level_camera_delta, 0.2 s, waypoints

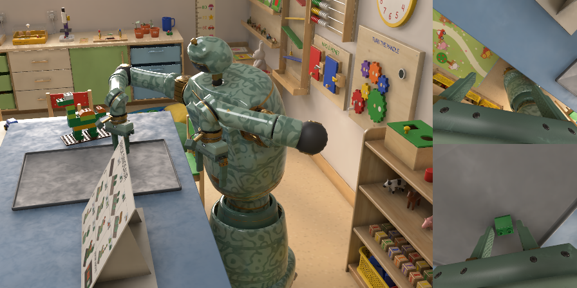R -377 864 1778, 1 100 0, -83 0 56, 45. L -19 729 1322, 0 100 0, -58 0 82, 110. Base. Camera 893, 0 43 90, 100 0 0

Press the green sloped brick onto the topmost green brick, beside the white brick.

R500505500500500500500 L500500500 B500500500
